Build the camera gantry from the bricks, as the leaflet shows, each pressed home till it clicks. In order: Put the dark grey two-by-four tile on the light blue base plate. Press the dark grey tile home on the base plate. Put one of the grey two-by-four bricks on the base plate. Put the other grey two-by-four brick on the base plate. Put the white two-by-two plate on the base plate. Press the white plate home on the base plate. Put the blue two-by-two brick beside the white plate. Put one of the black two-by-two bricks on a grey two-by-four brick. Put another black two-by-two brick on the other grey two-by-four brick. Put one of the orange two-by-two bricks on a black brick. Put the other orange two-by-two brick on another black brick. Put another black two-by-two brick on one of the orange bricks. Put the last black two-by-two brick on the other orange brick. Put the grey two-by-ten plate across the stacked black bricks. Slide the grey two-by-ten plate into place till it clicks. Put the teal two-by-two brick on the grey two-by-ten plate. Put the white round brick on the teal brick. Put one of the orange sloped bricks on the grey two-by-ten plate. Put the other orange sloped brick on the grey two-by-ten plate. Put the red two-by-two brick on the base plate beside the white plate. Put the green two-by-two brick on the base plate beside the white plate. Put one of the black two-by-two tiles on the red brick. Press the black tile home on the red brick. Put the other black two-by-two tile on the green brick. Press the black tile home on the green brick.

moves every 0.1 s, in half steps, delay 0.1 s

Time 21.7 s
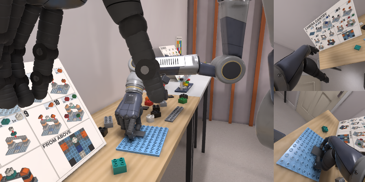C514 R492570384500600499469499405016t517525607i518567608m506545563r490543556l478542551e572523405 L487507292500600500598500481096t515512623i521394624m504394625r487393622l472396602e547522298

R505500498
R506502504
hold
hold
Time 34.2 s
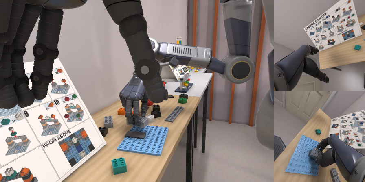C514 R494556379500600500457500410025t515525624i524566625m506566625r490543556l478542551e576523406 L487507292500600500598500481096t515512623i521394624m504394625r487393622l472396602e546522298

R473516426498472501500
R485522452498482501500
R494524476498492501500
R499516494
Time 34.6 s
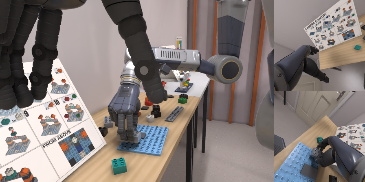C514 R490560368501600500470500405025t515525624i524566625m506566625r490543556l478542551e569522404 L487507292500600500598500481096t515512623i521394624m504394625r487393622l472396602e546522298

R500506500501498502500
R501502502501500502500
R503500501
hold
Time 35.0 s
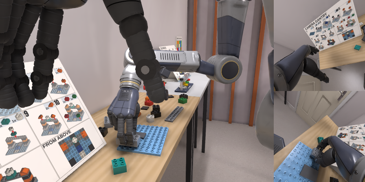C514 R490562368500600500471500404025t515525624i524566625m506566625r490543556l478542551e569522404 L487507292500600500598500481096t515512623i521394624m504394625r487393622l472396602e546522298

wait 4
R503500503
hold
hold
hold
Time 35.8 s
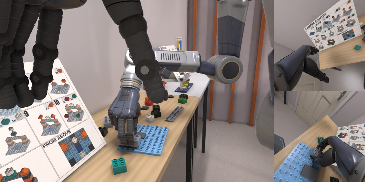C514 R490562368500600500471500404025t515525624i524566625m506566625r490543556l478542551e569522404 L487507292500600500598500481096t515512623i521394624m504394625r487393622l472396602e546522298

R500504500
R500508500
R501508497
R501508497
R500506500
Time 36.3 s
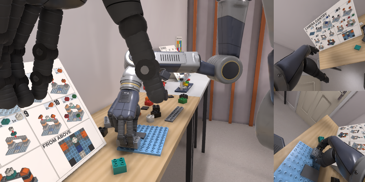C514 R490564368500600500471500404025t515525624i524566625m506566625r490543556l478542551e569522404 L487507292500600500598500481096t515512623i521394624m504394625r487393622l472396602e546522298

R498502505
R501502506
R507502506
R510502502
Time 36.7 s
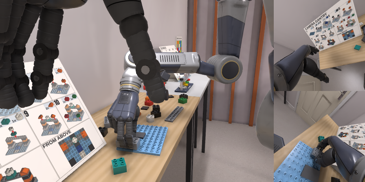C514 R489564368500600500471500404025t515525624i524566625m506566625r490543556l478542551e569522404 L487507292500600500598500481096t515512623i521394624m504394625r487393622l472396602e546522298

R509502496
R504502494
R500502496
R499502498
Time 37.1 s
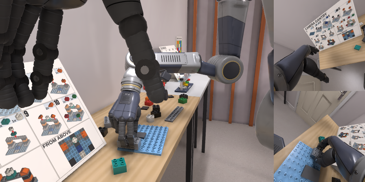C514 R490564368500600500471500404025t515525624i524565625m506566625r490543556l478542551e570522405 L487507292500600500598500481096t515512623i521394624m504394625r487393622l472396602e546522298

R499506503
R502516504
R503528503
R503528503
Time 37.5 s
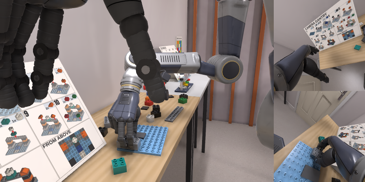C514 R490565367499600500471500404025t515525624i524565625m506566625r490543556l478542551e569522404 L487507292500600500598500481096t515512623i521394624m504394625r487393622l472396602e546522298

hold
hold
R503510503t503527491i498488496m500488495
R504500505t501510498i499496499m500496499
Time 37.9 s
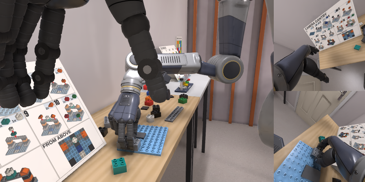C514 R490566367499600500471499404025t515525624i524565625m506565624r490543556l478542551e569522404 L488507292500600500598500481096t515512623i521394624m504394625r487393622l472396602e547522298

R503498503t500499500i500501500m500501500
R503494503t500498500i500501500m500501500
R503476503t500497500i500503500m500502500
R502456504500502500500t500497500i500504500m500504500
